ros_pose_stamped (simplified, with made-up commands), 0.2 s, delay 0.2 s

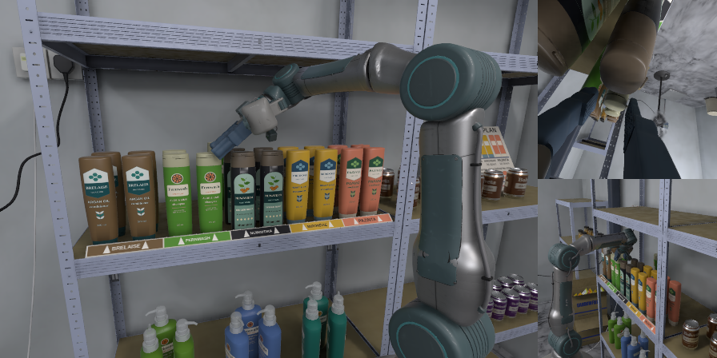R 430 316 1237, 1 75 -66, -100 -1 -3, 46. Base. Camera -299 404 1333, 93 -28 -22, -28 -96 1
pose: {position: {x: 0.4303, y: 0.3156, z: 1.2368}, orientation: {x: -0.650, y: 0.639, z: 0.283, w: 0.299}}
gripper: {position: 0.0456}
base: {forward: 0.0000, left: 0.0000, turn_left: 0.000}

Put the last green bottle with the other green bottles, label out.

pose: {position: {x: 0.4588, y: 0.2857, z: 1.2665}, orientation: {x: -0.617, y: 0.638, z: 0.320, w: 0.330}}
